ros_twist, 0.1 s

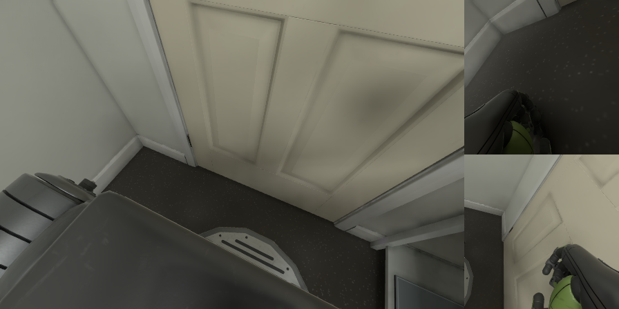R 297 -132 868, 1 0 -100, 57 82 1, 18, tips 17 24 106, 17 70 108, 7 44 74, -10 40 66, -21 39 59. L 133 355 -1, -4 -5 -100, -64 -77 6, 17, tips 17 -25 106, 17 -70 109, 6 -44 75, -10 -40 66, -21 -39 60. Base. Head 25 56. Camera 83 30 972, 51 24 -83, 42 -91 0

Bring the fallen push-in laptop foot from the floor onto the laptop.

right_twist: {linear: {x: 0.000, y: 0.000, z: 0.000}, angular: {x: 0.00, y: 0.00, z: 0.00}}
right_gripper: {position: 0.018}
right_thumb: {thumb_x: 0.000, thumb_y: 0.000, thumb_z: 0.000}
right_index: {index_x: 0.000, index_y: 0.000, index_z: 0.000}
right_middle: {middle_x: 0.000, middle_y: 0.000, middle_z: 0.000}
right_ring: {ring_x: 0.000, ring_y: 0.000, ring_z: 0.000}
right_little: {little_x: 0.000, little_y: 0.000, little_z: 0.000}
left_twist: {linear: {x: -0.001, y: -0.003, z: 0.002}, angular: {x: 0.00, y: 0.00, z: 0.00}}
left_gripper: {position: 0.010}
left_thumb: {thumb_x: 0.000, thumb_y: 0.000, thumb_z: 0.000}
left_index: {index_x: 0.000, index_y: 0.000, index_z: 0.000}
left_middle: {middle_x: 0.000, middle_y: 0.000, middle_z: 0.000}
left_ring: {ring_x: 0.000, ring_y: 0.000, ring_z: 0.000}
left_little: {little_x: 0.000, little_y: 0.000, little_z: 0.000}
cmd_vel: {linear: {x: 0.000, y: 0.000}, angular: {z: 0.00}}
head: {pan: 0.00, tilt: 0.00}
